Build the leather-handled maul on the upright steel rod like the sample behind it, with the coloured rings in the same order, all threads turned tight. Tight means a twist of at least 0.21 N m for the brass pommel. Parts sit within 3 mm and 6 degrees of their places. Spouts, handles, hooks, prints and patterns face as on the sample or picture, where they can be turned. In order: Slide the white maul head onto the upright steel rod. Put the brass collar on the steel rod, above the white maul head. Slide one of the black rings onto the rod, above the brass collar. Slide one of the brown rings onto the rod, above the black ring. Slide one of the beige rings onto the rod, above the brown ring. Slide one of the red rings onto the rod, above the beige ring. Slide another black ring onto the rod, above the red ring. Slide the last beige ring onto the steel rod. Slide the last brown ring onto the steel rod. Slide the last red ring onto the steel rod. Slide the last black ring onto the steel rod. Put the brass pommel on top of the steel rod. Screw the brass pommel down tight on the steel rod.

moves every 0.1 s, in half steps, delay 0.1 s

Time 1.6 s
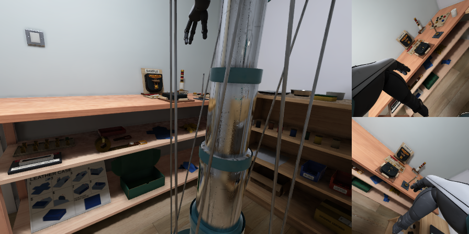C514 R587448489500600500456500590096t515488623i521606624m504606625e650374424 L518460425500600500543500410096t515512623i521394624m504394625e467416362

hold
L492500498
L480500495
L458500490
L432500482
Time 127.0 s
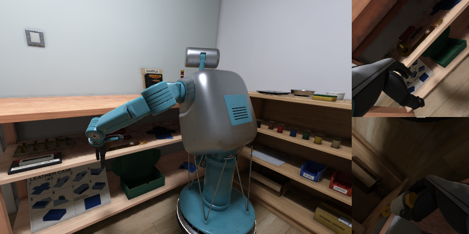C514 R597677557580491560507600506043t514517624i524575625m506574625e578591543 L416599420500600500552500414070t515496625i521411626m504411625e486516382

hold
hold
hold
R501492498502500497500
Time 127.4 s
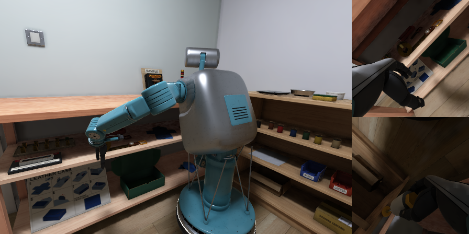C514 R597675557580488560509599507042t514517624i524575625m506574625e577591542 L416599420500600500552500414070t515496625i521411626m504411625e486516382

R501484498504500493500
R500482500507500492500
R497482501507500492500
R498482499504500493500
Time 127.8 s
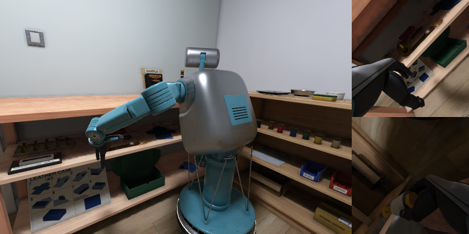C514 R597673556579485559512599509042t514517624i524575625m506574625e577591542 L416599420500600500552500414070t515496625i521411626m504411625e486516382

R498482499504500493500
R497484498507500492500
R493486496507500492500
R492486493504500493500
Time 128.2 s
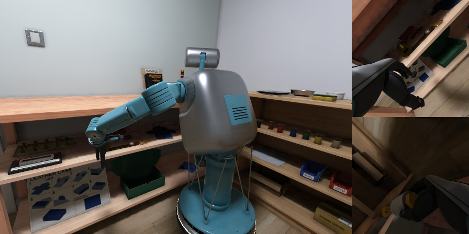C514 R596670556578480559516598512042t514517624i524575625m506574625e577591542 L416599420500600500552500414070t515496625i521411626m504411625e486516382

R492486493504500493500
R492486493506500494500
R492486493506500494500
R492486493504500493500
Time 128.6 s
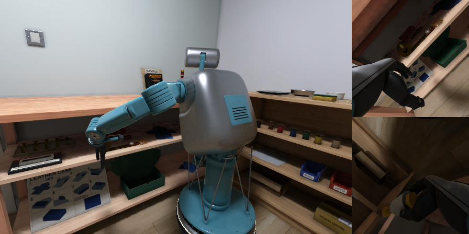C514 R594667555577475558520597515042t514517624i524575625m506574625e575591540 L416599420500600500552500414070t515496625i521411626m504411625e486516382

R494486494505500491500t505541486m500480494
R493486496507500492500
R491488495506500494500
R497492498
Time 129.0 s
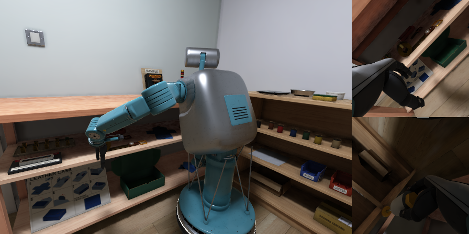C514 R592664553576470557524595518043t514518624i524575625m506574625e572590537 L416599420500600500552500414070t515496625i521411626m504411625e486516382

hold
hold
R500496500
hold
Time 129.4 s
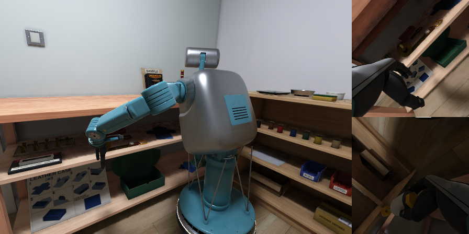C514 R592664553576468557525595519043t515518624i524575625m506574625e572590536 L416599420500600500552500414070t515496625i521411626m504411625e486516382

hold
hold
hold
hold
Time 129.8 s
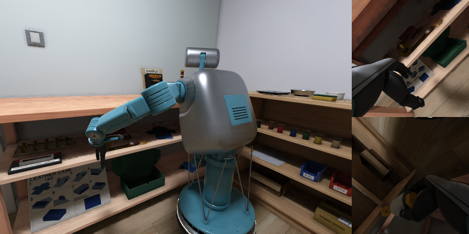C514 R592663553576468557525595519043t515518624i524575625m506574625e572590536 L416599420500600500552500414070t515496625i521411626m504411625e486516382

hold
Rt506541485
B494503500
B481508500
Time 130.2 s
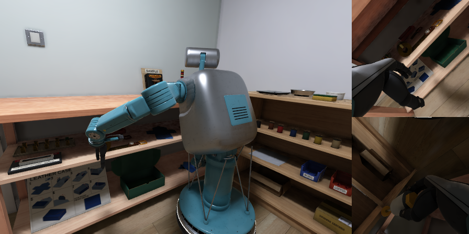C514 R592663553576468557525595519043t515518624i524575625m506574625e572590536 L416599420500600500552500414070t515496625i521411626m504411625e486516382

B467514500
B458518499
B456520499
B461517500
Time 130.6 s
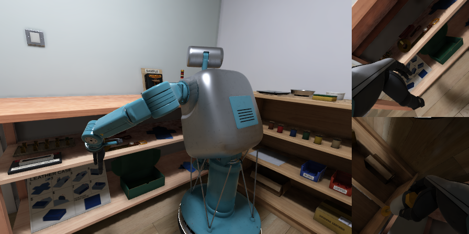C514 R595663540576468557525595519043t516518624i524576625m506574625e575590523 L419599406500600500551500414070t515496625i521411626m504411625e489516369

B472512500
B487506500
hold
hold
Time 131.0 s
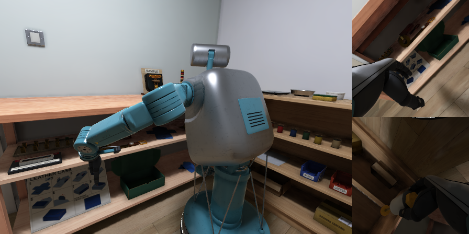C514 R598663525576468557525595519043t516518624i524576625m506574625e578590509 L423599392500600500551500414070t515496625i521411626m504411625e492516355

hold
hold
hold
R500498500
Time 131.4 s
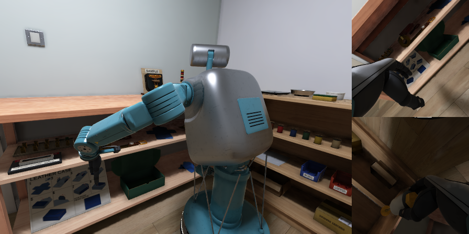C514 R598663526576468557525595519043t516518624i524576625m506574625e578590510 L422599393500600500551500414070t515496625i521411626m504411625e492516355

hold
R503498502501498498500
R506496506501494498500
R508496514501488498500
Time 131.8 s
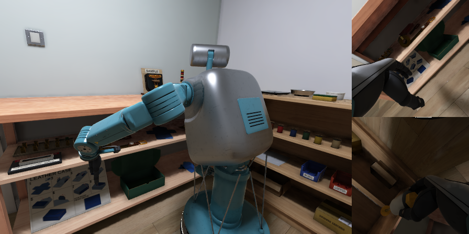C514 R598664526576468557525595519043t516518624i524576625m506574625e578590509 L422599393500600500551500414070t515496625i521411626m504411625e492516355

R510496524500482500500e529504526
R510494526500478500500t503540485
R510494526501478498500
R507494525501478498500
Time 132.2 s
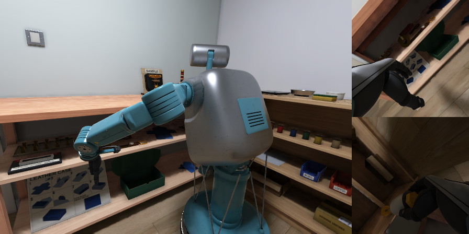C514 R599663531568469566522595521043t516518624i524576625m506574625e583591515 L422599393500600500551500414070t515496625i521411626m504411625e492516355

R506494522501478498500
R504494521501478498500
R504494521501478498500e525500512
R503494520501476498500e529500509
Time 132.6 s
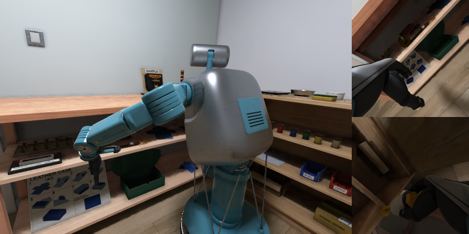C514 R600662536556470577518595524042t516518624i524576625m506574625e587591519 L422599393500600500551500414070t515496625i521411626m504411625e492516355

R504496518501476498500e528500507
R502496517501478498500e527500506
R501494514501478498500e527498506
R498494512501478498500e523498508
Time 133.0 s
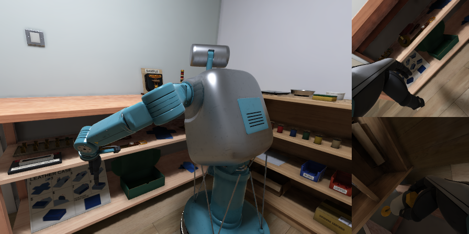C514 R600662540542470585514595527042t516518624i524576625m506574625e594591521 L422599393500600500551500414070t515496625i521411626m504411625e492516355

R498494512503478499500e516498509
R498496508502482501500e509496508
R499496506502488501500
R499498502501494498500
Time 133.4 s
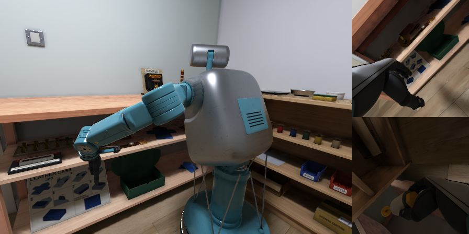C514 R599661543529470591510595528042t516518624i524576625m506574625e597590523 L422598393500600500551500414070t515496625i521411626m504411625e492516355

hold
hold
R502498501502500501500
hold
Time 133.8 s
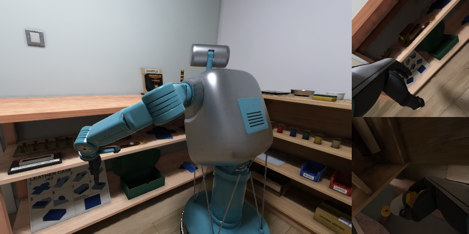C514 R599661543526470592509595528042t516518624i524576625m506574625e598590523 L422599393500600500551500414070t515496625i521411626m504411625e492516355

hold
R499496502
R499492502e502496497 L500496500
R499486502503500499500e507488495 L500488500e503494495
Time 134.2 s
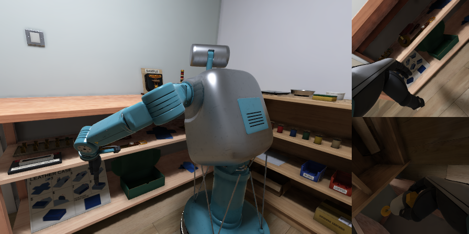C514 R599661543526471592509596528042t516518624i524576625m506574625e598590523 L422599393500600500551500414070t515496625i521411626m504411625e492516355

R500480500e511482492 L500482500e504490493
R499474502e512474491 L500476500e502482492
R499468502503500499500e511466488 L500470500502500501500e500474488
R500462500e511460488 L501464498e501468487
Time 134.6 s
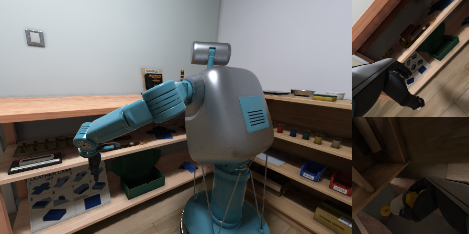C514 R599657544526470592508595529042t516518624i524576625m506574625e600587522 L422595393500600500551500414070t515496625i521411626m504411625e493513354

R500456500e514458492 L501460498e501464487
R500450500e518456496 L500454500e501462487
R500450500e517456498 L500452500e501460487
R502456501e513458493 L500458500e498462487
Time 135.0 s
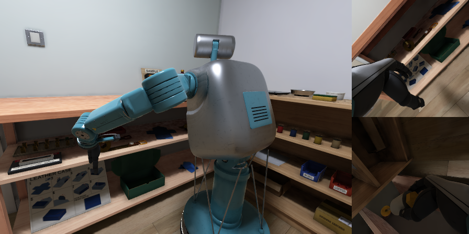C514 R598648544526470592508595529042t516518624i524576625m506574625e603578521 L422586393499600501552501414070t515496625i521411626m504411625e493506351

R500460500e509460489 L500462500e495464488
R500464500e506460485 L500466500e495466488
R499462502e505460487 L498464499e495466488
R499458502e507458488 L499462497e497462489
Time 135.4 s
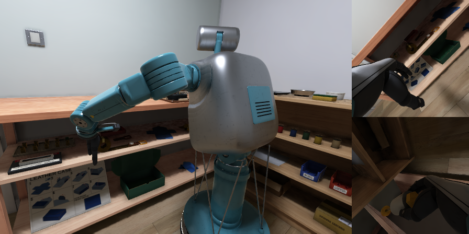C514 R599639544526470592509595529042t516518624i524576625m506574625e605569519 L422577393499600501552501414070t515496625i521411626m504411625e493498349

R500456500e509456489 L500460500e497460489
R500460500e507458488 L500462500e497462489
R500462500502500501500e505460487 L500462500e497462489
R500462500e505460487 L500464500e497462489
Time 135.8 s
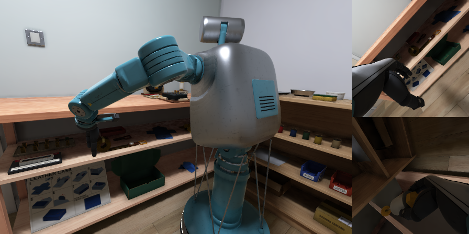C514 R598631544526470592508595529042t516518624i524576625m506574625e607560516 L422568393499600501552501414070t515496625i521411626m504411625e492490346

R500460500503500499500e505458487 L500462500e497462489
R500460500e504460489 L500462500e496462491
R500460500e506460490 L500462500e496462491
R500458500e508460491 L500462500e496462491
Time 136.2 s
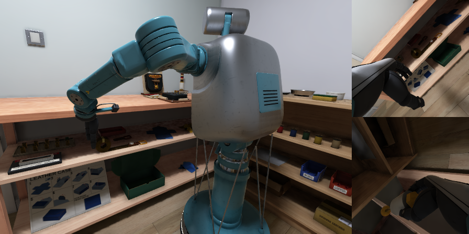C514 R598622544527470592508595529042t516518624i524576625m506574625e608552514 L422560393499600501552501414070t515496625i521411626m504411625e491481344

R502462501e504460489 L501464498e496462491
R502462501e504460489 L501464498e496462491
R500460500e506460490 L500462500e496462491
R500462500e504460489 L498464499e495464493
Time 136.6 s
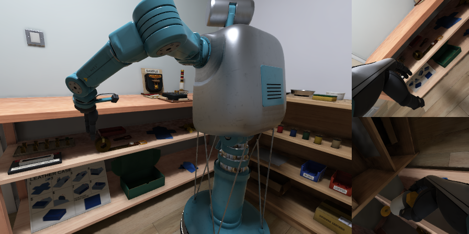C514 R599614544526470592508595529042t516518624i524576625m506574625e609543511 L422552393499600501552501414070t515496625i521411626m504411625e490473342

R500462500t503540486m499480493e504460489 L498464499e495464493
R500460500e505460491 L500462500e495462493
R500462500e504460489 L500464500e497462494
R500462500e504460489 L500464500e497462494
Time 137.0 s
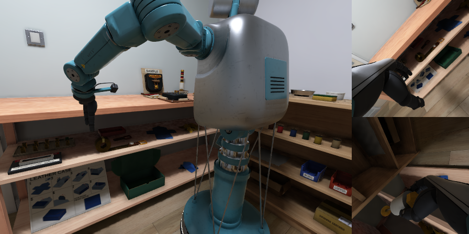C514 R598606544526470592508595529042t515518624i524576625m506574625e610535509 L422544393499600501552501414070t515496625i521411626m504411625e489465341

R500460500e505460491 L501464498e497462494
R500462500e501460489 L500466500e497462494
R500464500e502460488 L500464500e494462494
R500462500e504462489 L500464500e496462495
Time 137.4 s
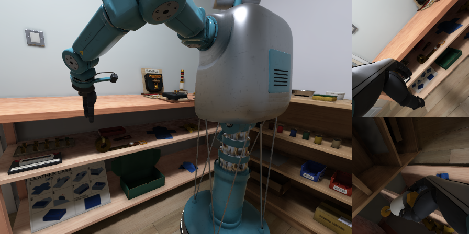C514 R599598544526470592508595529042t515518624i524576625m506574625e611527507 L422536393499600501552501414070t515496625i521411626m504411625e488457339

R500460500e505460491 L500464500e496462495
R500460500e503460490 L500464500e496462495
R500462500e501460489 L498464499e496462495
R500464500e501462489 L499464497e496462495
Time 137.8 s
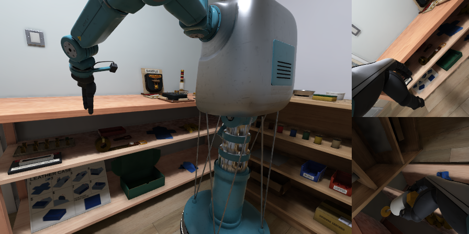C514 R599590544526470592508595529042t515518624i524576625m506574625e612519505 L422528393499600501552501414070t515496625i521411626m504411625e488448338

R501464498e501462489 L501466498e496464495
R501462498e505462491 L500464500e496462495
R500462500e503462490 L500464500e495462497
R500462500e503462490 L500464500e496462495
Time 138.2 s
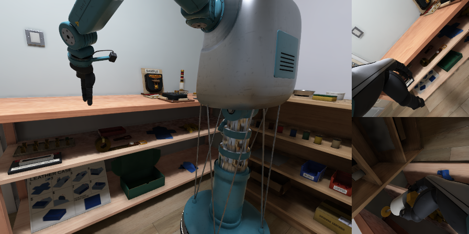C514 R599583543526470592508595529042t515518624i524576625m506574625e612511503 L422520393499600501552501414070t515496625i521411626m504411625e487440337

R500462500e503462490 L500466500e495464497
R500462500501500498500e505462491 L500464500e497462498
R500464500e501462489 L500466500e497462498
R500462500e503462490 L500464500e497462498
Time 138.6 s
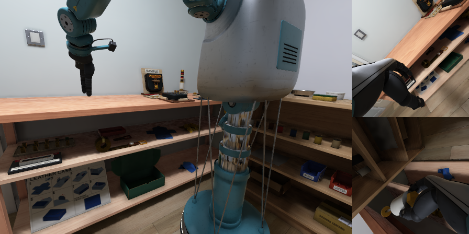C514 R599575543526470592508595529042t515518624i524576625m506574625e613503501 L422512393499600501552501414070t515496625i521411626m504411625e486432337

R500462500e502462492 L501464498498500499500e497462498
R500464500e501462489 L500466500e497462498
R500466500e501464487 L500468500e494462499
R501468498e499464486 L498470499e494462499
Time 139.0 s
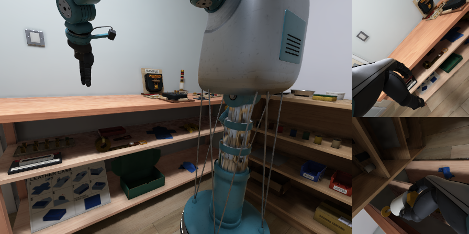C514 R599567544526470592509595529042t515518624i524576625m506574625e613496499 L422505393500600500552500414070t515496625i521411626m504411625e485423336

R501472498e492466482 L498474499e494464499
R500478500e490472481 L500480500e493470501
R500486500e496482486 L500488500e496480500
Re498492492 Le497490501
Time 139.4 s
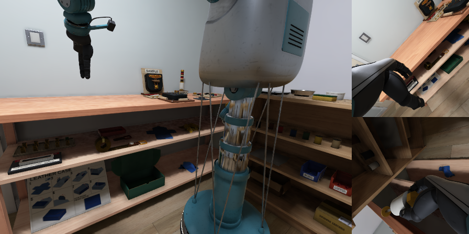C514 R599562543526470592509595529042t515518624i524576625m506574625e612489495 L422499393500600500552500414070t515496625i521411626m504411625e484416336

hold
hold
R501482503500500500500
R503464506 L501498498
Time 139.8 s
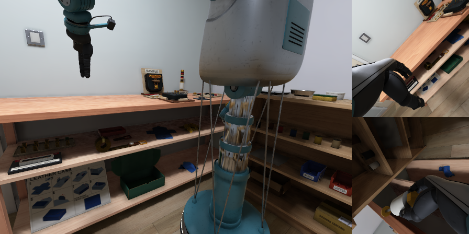C514 R599561543526470592509595529042t515518624i524576625m506574625e611488494 L422499393500600500552500414070t515496625i521411626m504411625e483415336

R505440512501498498500
R503420515503496499500
R498412520502492501500
R493412521502490501500
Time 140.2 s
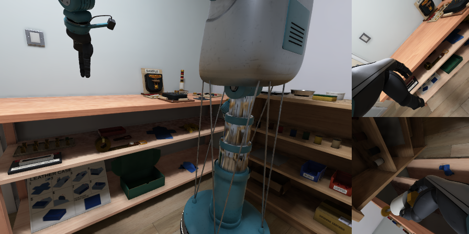C514 R600550545525471592508596527042t515518624i524576625m506574625e624484505 L422499393500600500552500414070t515496625i521411626m504411625e484415336

R487414523501490498500
R482418524503488499500
R478424522503486499500
R474428522503484499500
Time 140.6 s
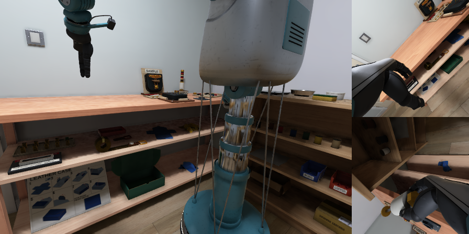C514 R597532550518473595505596527042t515518624i524576625m506574625e634476516 L422499393500600500552500414070t515496625i521411626m504411625e484415336

R469432522502484501500
R468436521502484501500
R465440522501482498500
R461442520501482498500
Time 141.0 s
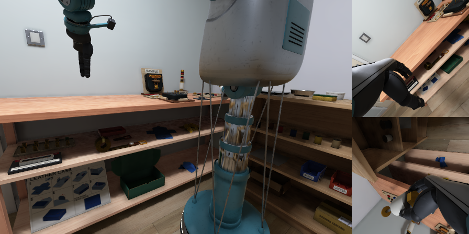C514 R590518555506474596502596526042t515518624i524576625m506574625e639469523 L422499393500600500552500414070t515496625i521411626m504411625e484415336

R458448518503482499500
R454454516503480499500
R453458515502480501500
R452462512502480501500e493476521
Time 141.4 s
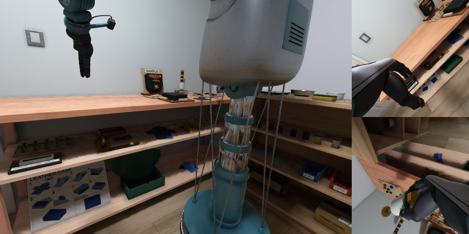C514 R581507559492474596499597526042t515518624i524576625m506574625e640464528 L422499393500600500552500414070t515496625i521411626m504411625e484415336

R450466511503478499500
R450468511503478499500
R451468509502478501500
R451468509502478501500
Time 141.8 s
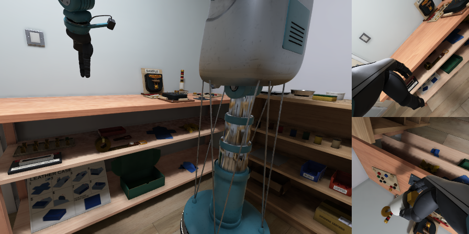C514 R569500561477474594495597525042t515518624i524576625m506574625e638459532 L422499393500600500552500414070t515496625i521411626m504411625e484414336

R450470507502478501500
R449472506502476501500
R448474503500476500500
R449474501501476498500
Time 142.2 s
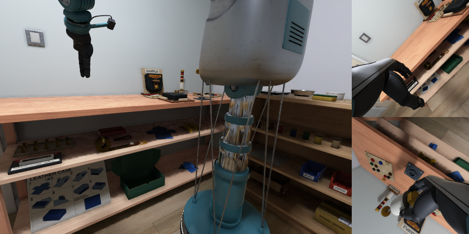C514 R558494563462474589490597524042t515518624i524576625m506574625e637456534 L422499393500600500552500414070t515496625i521411626m504411625e484414336

R450472499503476499500
R451474498502476501500
R449476497502476501500
R448476494502476501500
